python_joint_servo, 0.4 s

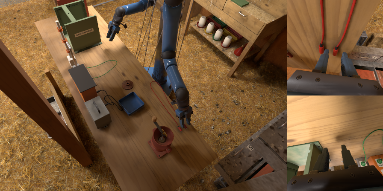R joints -13 -36 138 -6 -72 13, 322 -184 94, 50 1 -87, -1 100 0, 36. L joints 68 9 88 -9 -69 19, 239 707 29, 3 49 -87, -100 7 0, 36. Torso joints 690. Base. Camera 762 961 1102, -32 -45 -84, -85 53 4
right.servo_j([-0.228, -0.635, 2.407, -0.112, -1.258, 0.221])
right.gripper.move(0.036)
left.servo_j([1.192, 0.150, 1.544, -0.164, -1.203, 0.331])
left.gripper.move(0.036)
torso.move(0.690)
base.move(0.000, 0.000, 0.000)

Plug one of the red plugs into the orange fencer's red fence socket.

right.servo_j([-0.234, -0.634, 2.407, -0.116, -1.261, 0.227])
left.servo_j([1.192, 0.153, 1.490, -0.171, -1.151, 0.347])
